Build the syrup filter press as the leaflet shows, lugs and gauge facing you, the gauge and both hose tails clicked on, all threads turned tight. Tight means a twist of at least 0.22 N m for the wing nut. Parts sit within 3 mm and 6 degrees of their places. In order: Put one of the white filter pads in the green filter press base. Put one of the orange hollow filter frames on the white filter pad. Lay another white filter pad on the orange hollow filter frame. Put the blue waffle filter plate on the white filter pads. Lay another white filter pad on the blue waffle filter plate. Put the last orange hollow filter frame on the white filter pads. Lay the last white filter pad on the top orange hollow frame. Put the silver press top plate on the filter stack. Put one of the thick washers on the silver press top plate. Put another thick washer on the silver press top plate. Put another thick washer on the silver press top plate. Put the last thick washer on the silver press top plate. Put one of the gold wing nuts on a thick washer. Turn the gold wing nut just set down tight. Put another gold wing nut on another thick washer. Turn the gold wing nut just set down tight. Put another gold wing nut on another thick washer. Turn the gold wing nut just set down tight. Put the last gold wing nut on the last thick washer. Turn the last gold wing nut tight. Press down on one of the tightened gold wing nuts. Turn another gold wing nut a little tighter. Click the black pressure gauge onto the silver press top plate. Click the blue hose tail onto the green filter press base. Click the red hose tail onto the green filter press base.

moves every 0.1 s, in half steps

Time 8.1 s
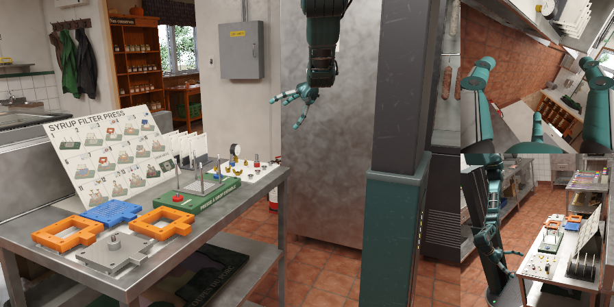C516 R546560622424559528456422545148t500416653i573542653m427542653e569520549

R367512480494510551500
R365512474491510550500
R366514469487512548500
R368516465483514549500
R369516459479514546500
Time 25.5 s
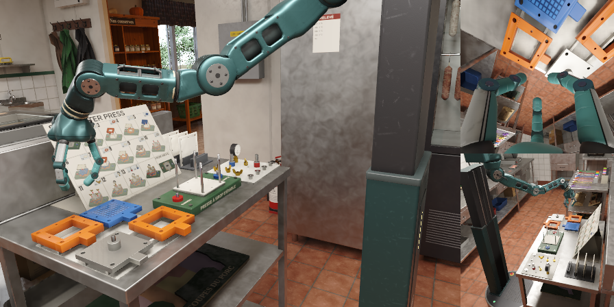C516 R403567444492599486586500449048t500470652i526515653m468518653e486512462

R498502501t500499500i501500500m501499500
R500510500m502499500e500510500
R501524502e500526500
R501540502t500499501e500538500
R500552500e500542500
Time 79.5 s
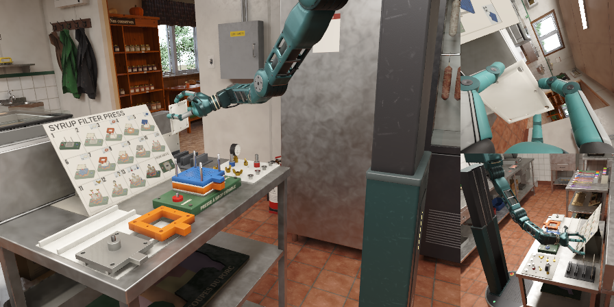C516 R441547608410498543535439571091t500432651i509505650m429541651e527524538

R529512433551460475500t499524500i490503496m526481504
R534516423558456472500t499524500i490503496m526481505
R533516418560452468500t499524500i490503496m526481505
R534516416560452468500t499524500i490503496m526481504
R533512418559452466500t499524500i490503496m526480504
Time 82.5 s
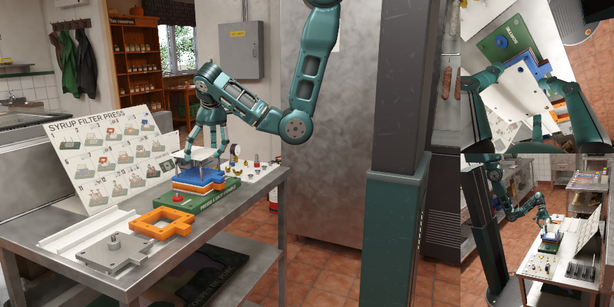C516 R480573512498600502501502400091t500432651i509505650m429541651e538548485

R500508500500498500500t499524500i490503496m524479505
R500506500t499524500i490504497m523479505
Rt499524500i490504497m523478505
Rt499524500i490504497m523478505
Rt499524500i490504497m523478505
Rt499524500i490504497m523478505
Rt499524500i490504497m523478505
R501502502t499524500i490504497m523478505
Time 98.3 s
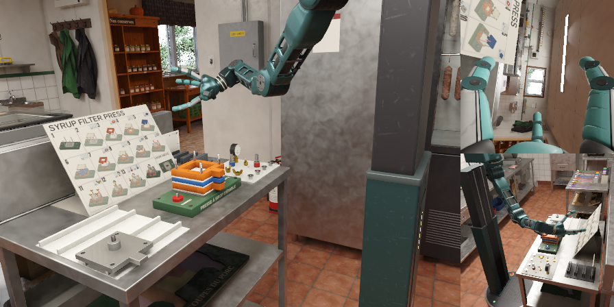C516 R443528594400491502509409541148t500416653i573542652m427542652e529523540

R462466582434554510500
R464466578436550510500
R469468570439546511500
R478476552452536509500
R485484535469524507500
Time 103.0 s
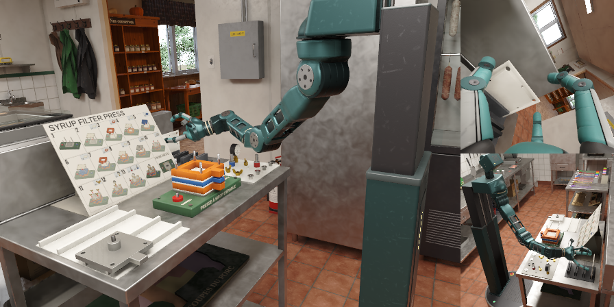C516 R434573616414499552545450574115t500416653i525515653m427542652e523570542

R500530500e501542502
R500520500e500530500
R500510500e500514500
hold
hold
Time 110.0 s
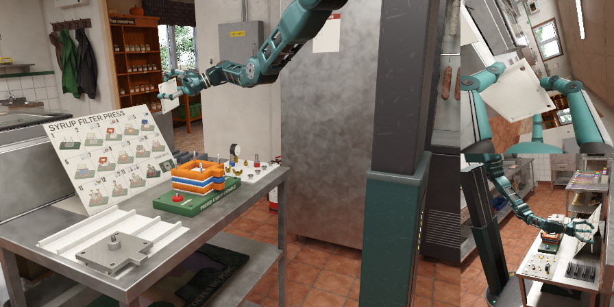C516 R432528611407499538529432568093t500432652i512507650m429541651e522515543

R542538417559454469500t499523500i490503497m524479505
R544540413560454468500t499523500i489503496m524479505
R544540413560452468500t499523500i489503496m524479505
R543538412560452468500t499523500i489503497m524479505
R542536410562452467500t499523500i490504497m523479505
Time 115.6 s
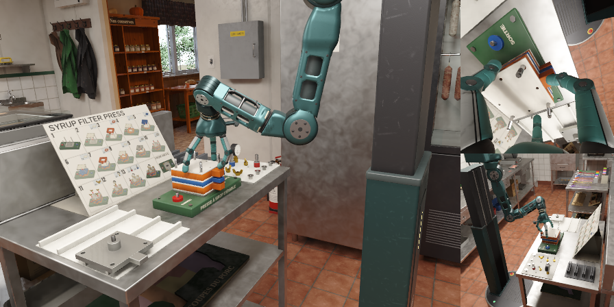C516 R479581512498600501500501400112t500424653i524514650m423545650e541549485

Rt500496499i506503502m502499501
Rt500498500i504502502
Rt500498500i503502502
Rm500500501
Rt500500501m504498502
R500490500t500516500i499500501m510494502
R500474500t500520500m514492502
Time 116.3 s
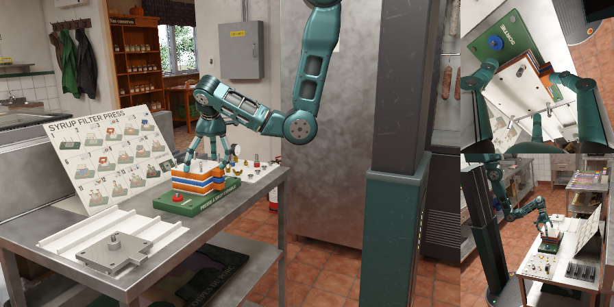C516 R479581512498600501500501400112t500424653i528516652m427542652e541549485

R488452489502494503500t500517499m512493501
R470436474502486506500t500510499m510494500
R446440450503478508500t500508500m510494500
R428462424503470508500t500508500m510494500
R420486399503464505500t500509500m510494500
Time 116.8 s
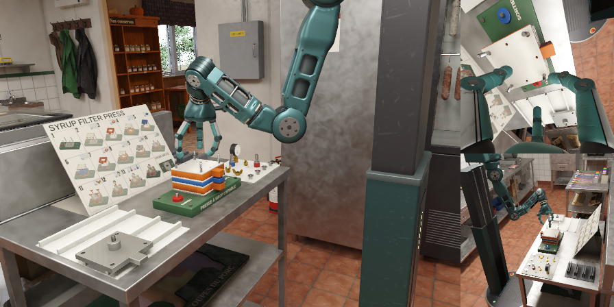C516 R469568502493600503515504401082t500446653i526515652m445532653e531547483

R423506385500464500500t500511500m510494500
R428518379499466496500t500512500m510494500
R431524375499466496500t500512500m510494500
R431524375499468496500t500512500m510494500
R431524375499468496500t500507500m510494500
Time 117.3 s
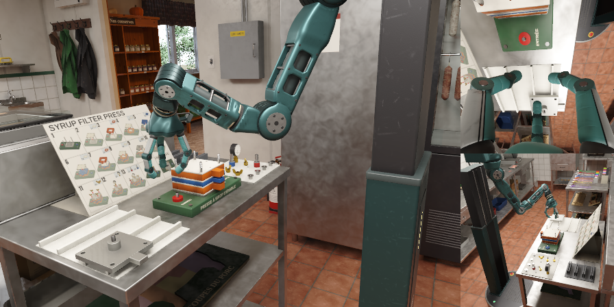C516 R450572471495600502545504411059t500463653i526515652m460523653e518541472

R431526375499468496500t500505500m511494500
R432528374499468496500t500504500m511494500
R435526377499468496500t500507498i492496498m507496498
R436524384498468497500t500522492i475486488m522487490
R448520404496474498500t500501500i499500500m502499500
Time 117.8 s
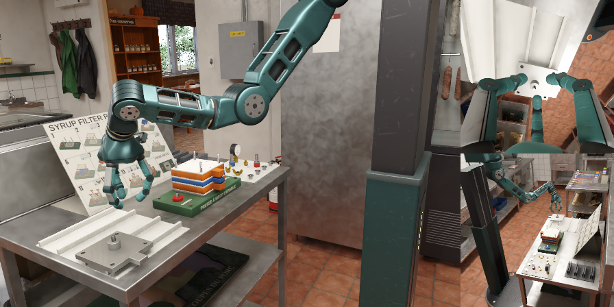C516 R432578439500600502569502428033t500476650i518511650m476514650e503527455

R465514432497482499500t500494502i508504503
R481508462497488502500
hold
R500502500
hold
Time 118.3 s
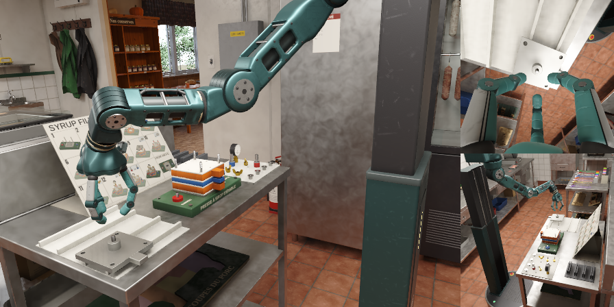C516 R428580429500600501576501435043t500470652i526515652m474515652e498520450

hold
R500506500
R500520500e497514499
R500536500e497528499
R498544501e497536499
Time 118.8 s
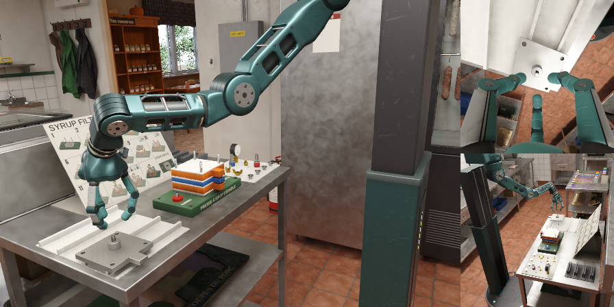C516 R428584429500600501576501435044t500470652i526515652m474515652e498523450

R498538501500500500500e497536499
R500526500e500538500
Re500524500
hold
hold
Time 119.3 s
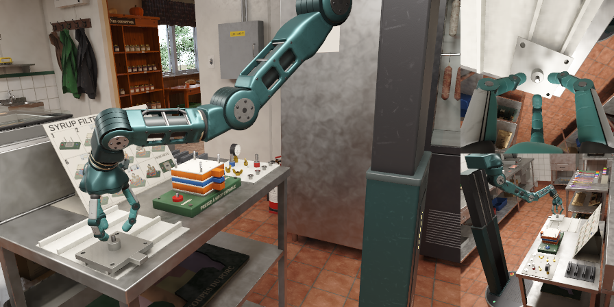C516 R427590429500600501576501435044t500470652i526515653m474515652e498530450

hold
hold
R499510503
R499522503499500498500
R499532503
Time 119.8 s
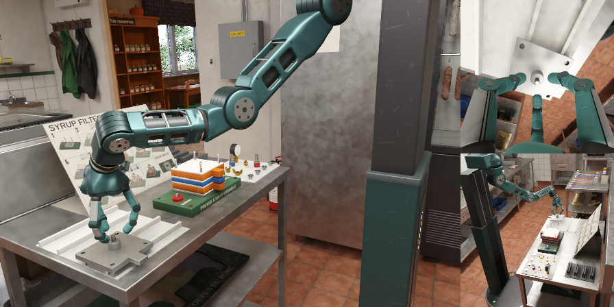C516 R428592429500600500576500435044t500470652i526515653m474515652e498529450

R500534500
R500526500
R500516500
hold
hold
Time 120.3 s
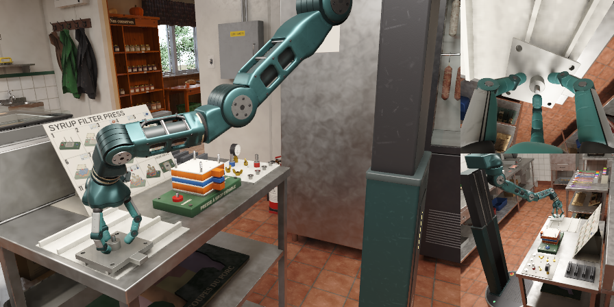C516 R427598429501600500576500435044t500470652i526515653m474515652e497528450

R500500500
hold
Rt500502500i498499500m502499500
R500502500t500505500i496497500m504498500
hold
Rt500505500i496497500m504498500
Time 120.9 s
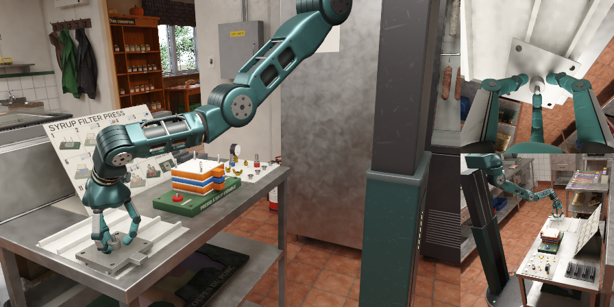C516 R427598429500600500576500435036t500474652i522513653m477513652e497528450

Rt500505500i496497500m504498500
Rt500505500i496497500m504498500
Rt500505500i495497500m504498500
Rt500505500i495497500m504498500
Rt500499500i499500500m504498500
Rt500506498i492496496m507496497
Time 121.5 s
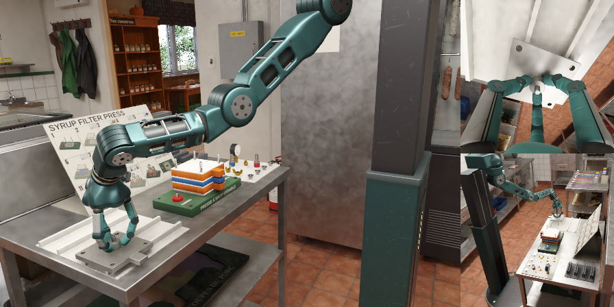C516 R427598429500600500576500435026t500479653i518510653m482511653e497528450

Rt500518491i478487486m521488487
Rt500524487i471483480m527484481
Ri473484481m526485482
Ri473484482
R500488500e500490500
R500472500e500474500
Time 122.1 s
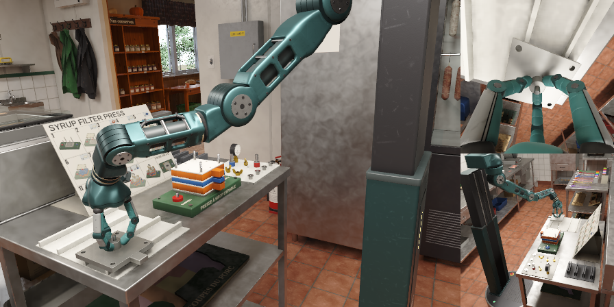C516 R428597429501600500576500435021t500481652i516509652m483510652e497528450

R498454501t500523487i472483480m527484481e500460500
R500448500t500526485i469482477m530482478e500456500
R501456502t500528483i466480473m533481474e500462500
R503474501t500530481i465479471m534480472e500478500
hold
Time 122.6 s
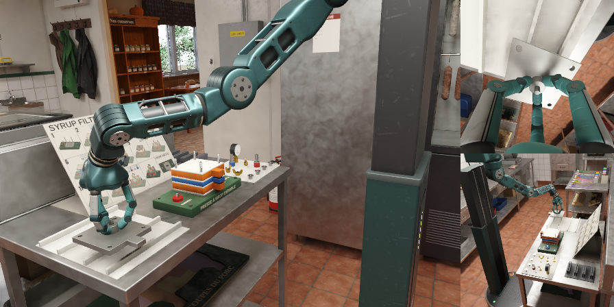C516 R428588429500600500576500435021t500481652i516509652m484509651e497518450

R500498500i465479471
hold
hold
R504490517501502497500
R510482539502502496500
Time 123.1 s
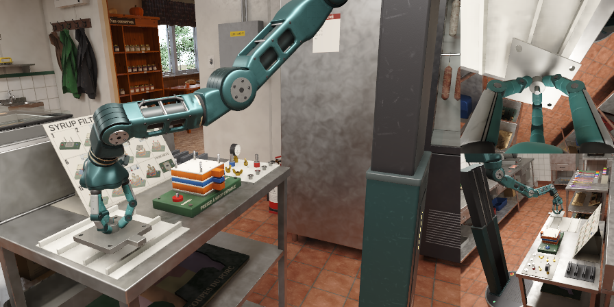C516 R428588431502600501575499434021t500482652i516509652m484509651e497519450

R519474570503502493500
R528464593503502491500
R535456610502502489500
R539450616499500491500
R544450616498500494500
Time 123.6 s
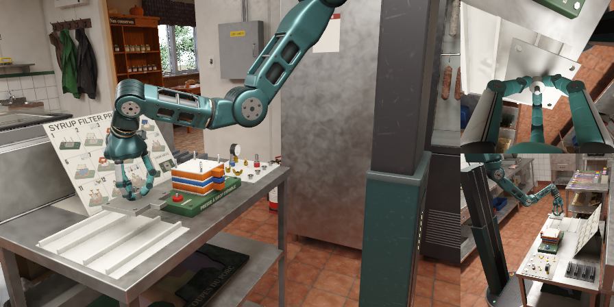C516 R436578457509600501574494433021t500482652i516509652m484509651e505531464

R547450616
R548452615
R553452614500498500500
R554452613498498501500
R556452612499498503500
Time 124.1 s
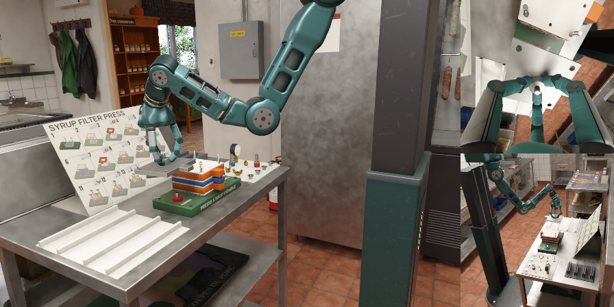C516 R450566487509600500575494434021t500482652i516509652m484509651e515540479

R559462613501500504500
R560474612500500507500
R561494602500498507500
R557510589502498506500
R543518565501500504500
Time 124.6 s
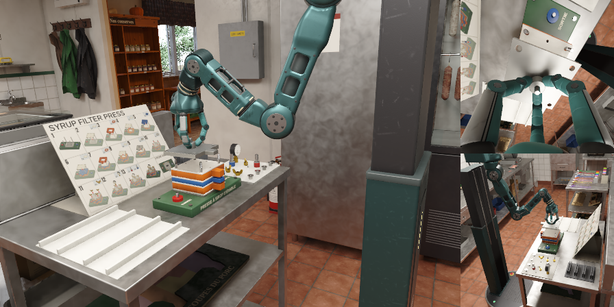C516 R465564514503600500576498435021t500482652i516509652m484509651e527545489

R528516541501500504500
R513510518
R503502505
hold
hold
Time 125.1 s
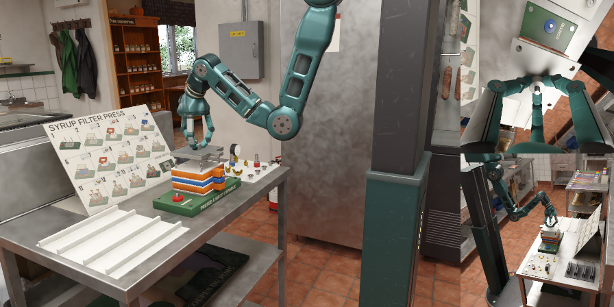C516 R467567518501600500576499435021t500482652i516509652m484509651e532546490

R500498500
R500502500
R500508500i465479472m534480473
R499512498i465479472
R499520498i465479471
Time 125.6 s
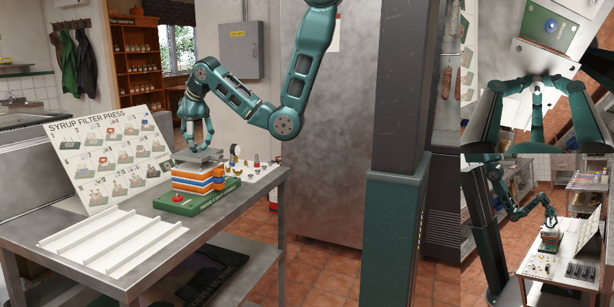C516 R467569518501600500576499435021t500482652i516509652m484509651e533547490

R500526500i465478471
R503528501i465478471
R503526501i465478471
R500518500i465478471
R500508500i466478471
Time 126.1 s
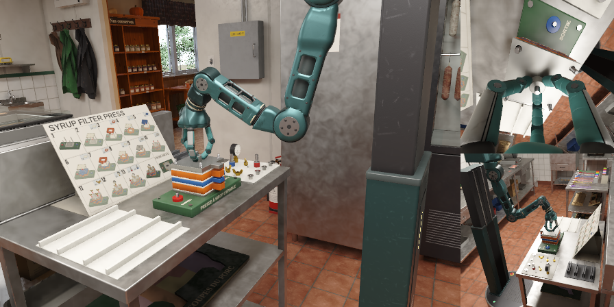C516 R467576518501600500576499435021t500482652i516509652m484509651e536548488

R502500499i466478471
R502498499i466478472
Ri466478472m534480473
Ri466478472m534480473
R500498500t500523487i473483480m527484481
R500500500t500508496i490493495m510494495
Rt500499500i501500500m499500500
Rt500499500
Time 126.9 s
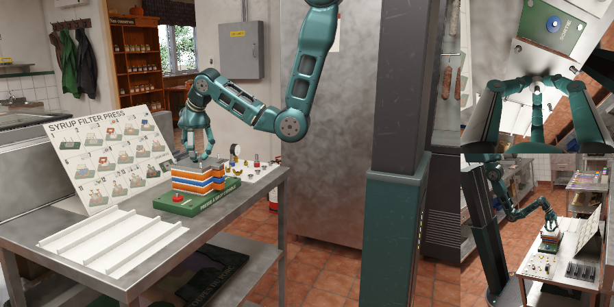C516 R467576518501600500576500435023t500480652i517510652m483510652e537548488

Rt500499500i501501500m499501500
Rt500499500i501501500m499501500
Rt500495500i505503500m495503500
Rt500490500i509505500m492505500
Rt500492500i507504500m493504500
Rm496502500
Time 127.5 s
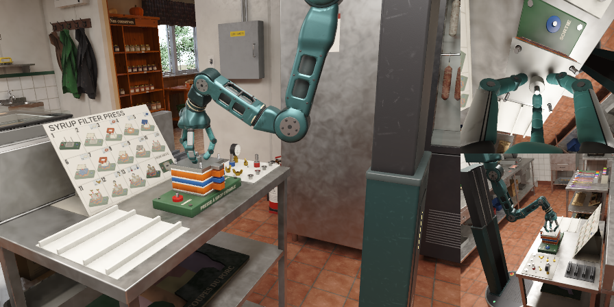C516 R467576518501600500576499435042t500470652i525514652m475514652e537548488

R500498500t500504500i497498500m502499500
R501486502
R505468504500502500500t500505500m504498500
R520452515497510499500t500504499i495497498m505497499
R537448533496516501500t500515494i481489490m519489491
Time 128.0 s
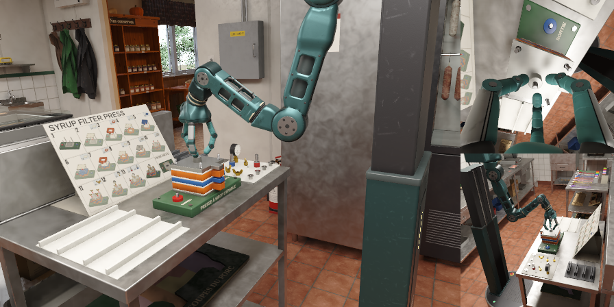C516 R469571519501600500574499432034t500475652i522512652m478513652e535547489

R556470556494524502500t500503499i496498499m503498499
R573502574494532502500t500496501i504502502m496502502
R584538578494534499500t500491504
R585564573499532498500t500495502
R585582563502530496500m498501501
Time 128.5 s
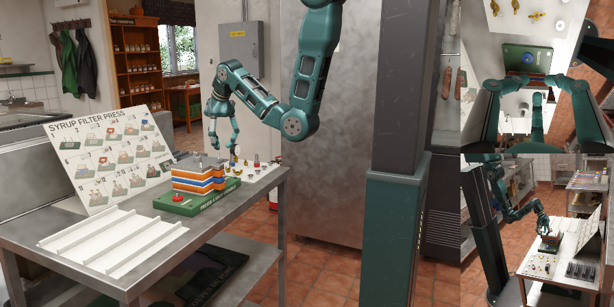C516 R488574536499600495553496416032t500475652i520512652m479512652e544549491

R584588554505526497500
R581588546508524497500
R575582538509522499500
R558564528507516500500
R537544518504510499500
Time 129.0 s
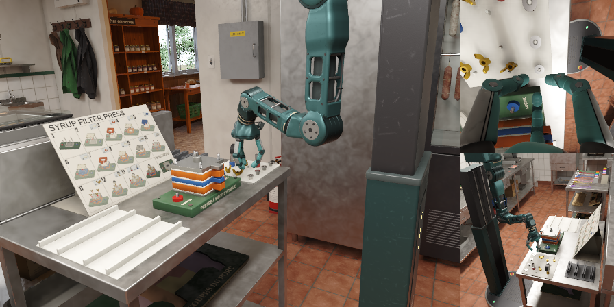C516 R507595548500600499535499406033t500475652i521512652m478512652e555550482

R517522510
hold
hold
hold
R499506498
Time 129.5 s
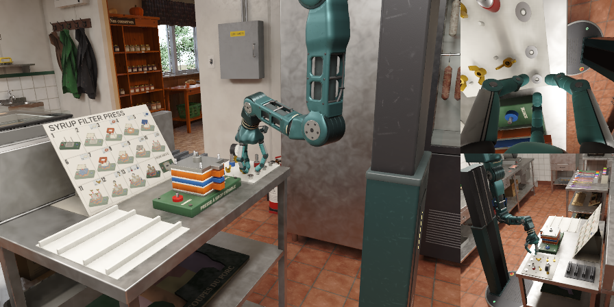C516 R510598549500600500533500406033t500475652i521512652m478512652e556550481

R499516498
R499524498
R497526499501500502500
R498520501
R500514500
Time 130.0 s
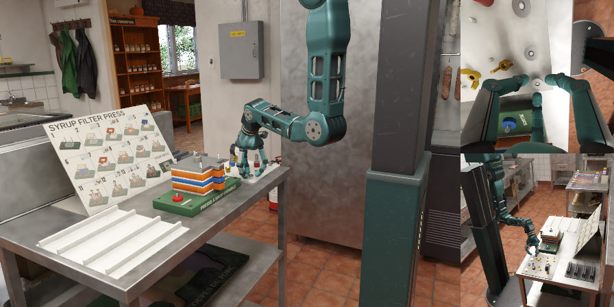C516 R509603549500600500533500406033t500475652i521512652m478512652e556550481

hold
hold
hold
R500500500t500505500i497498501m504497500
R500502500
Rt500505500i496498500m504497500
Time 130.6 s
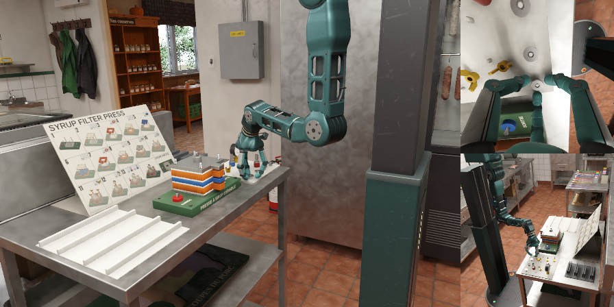C516 R509604549500600501533501406027t500478652i519511653m481511653e557550480

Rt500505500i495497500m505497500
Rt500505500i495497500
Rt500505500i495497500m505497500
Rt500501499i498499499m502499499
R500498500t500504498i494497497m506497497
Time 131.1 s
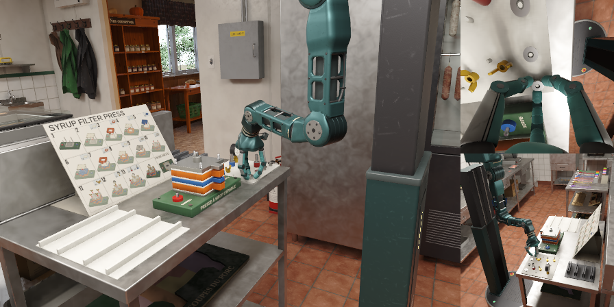C516 R509604549500600501533501406018t500483653i515509654m485509653e557550480

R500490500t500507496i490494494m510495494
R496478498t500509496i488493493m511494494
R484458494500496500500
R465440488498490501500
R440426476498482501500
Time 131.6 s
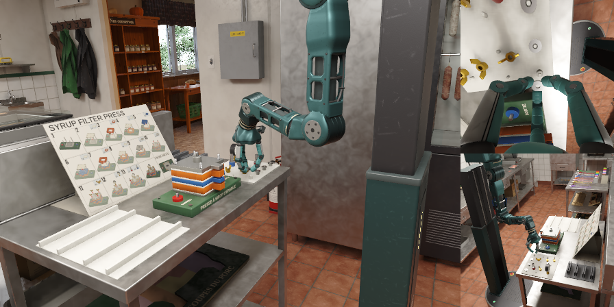C516 R506596548499600500536501407016t500484652i515508652m486508652e555550482

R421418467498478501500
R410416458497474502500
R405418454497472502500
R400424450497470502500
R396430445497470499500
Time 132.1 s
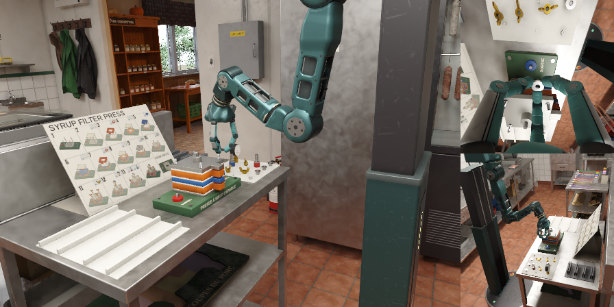C516 R482574537498600499557500418016t500484652i515508652m486508652e542548491

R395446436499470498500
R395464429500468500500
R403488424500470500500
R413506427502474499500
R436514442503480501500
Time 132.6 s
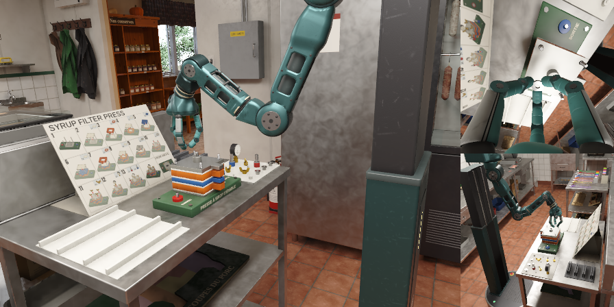C516 R456567518500600499577499436016t500484652i515508652m486508652e524544492

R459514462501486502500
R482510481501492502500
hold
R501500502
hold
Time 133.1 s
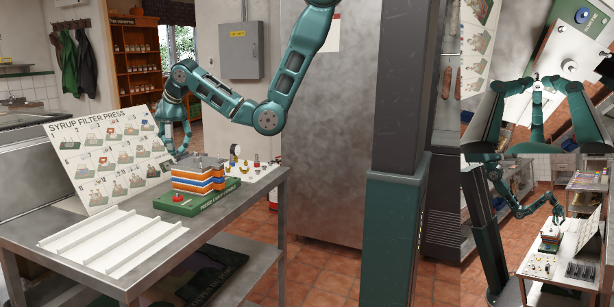C516 R451569513500600501581501442016t500484652i515508652m486508652e522543490

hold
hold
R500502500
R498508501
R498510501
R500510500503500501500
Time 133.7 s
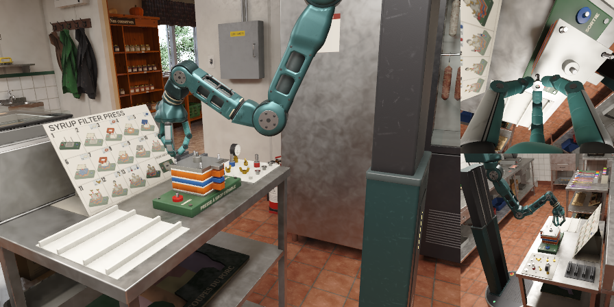C516 R450570513500600501581501441016t500484652i515508652m486508652e522543490

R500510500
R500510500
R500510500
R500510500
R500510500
